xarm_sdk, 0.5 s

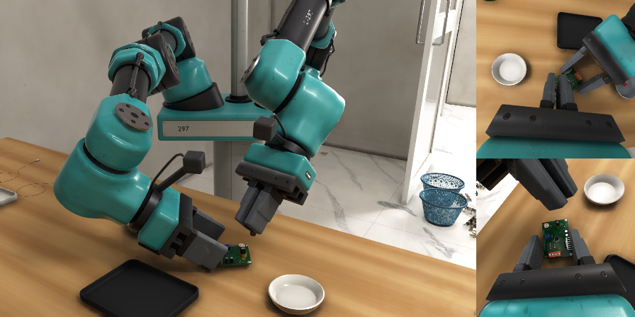R 842 -54 26, -6 82 -57, 100 8 1, 49. L 851 1 69, 54 -48 -69, -66 -75 0, 7. Camera 1403 -28 372, -93 2 -36, 2 100 0
right.set_servo_cartesian([842.5, -53.8, 25.7, 179.3, -55.5, 95.0])
right.set_gripper_position(441)
left.set_servo_cartesian([850.9, 1.2, 69.4, -179.9, -46.5, -41.5])
left.set_gripper_position(62)

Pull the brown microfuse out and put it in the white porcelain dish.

right.set_servo_cartesian([841.8, -54.0, 24.8, 179.6, -55.1, 94.8])
right.set_gripper_position(344)
left.set_servo_cartesian([920.1, 41.2, 74.5, -179.9, -45.2, -41.6])
left.set_gripper_position(1)
